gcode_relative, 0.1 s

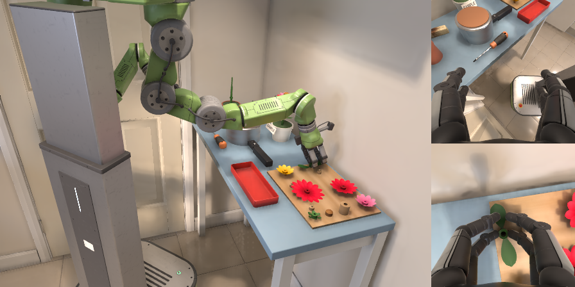R 411 -587 31, 24 -29 -93, -76 -65 0, 8, tips 18 -12 145, 18 12 145, -18 15 146, -18 -15 146. L 365 36 150, -1 -69 -73, -100 0 2, 126, tips 18 74 147, 18 -74 147, -18 -74 147, -18 74 147. Base. Camera -639 -762 644, 76 44 -48, 51 -86 2

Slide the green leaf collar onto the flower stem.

T1 G91 G1 X0.0 Y0.0 Z7.4 A0.0 B0.0 C0.0 S0.0
T1 M100 (thumb) 0.0 -4.8 1.3
T1 M100 (index) 0.0 6.0 2.1
T1 M100 (middle) 0.0 6.2 2.5
T1 M100 (ring) 0.0 -5.7 2.5
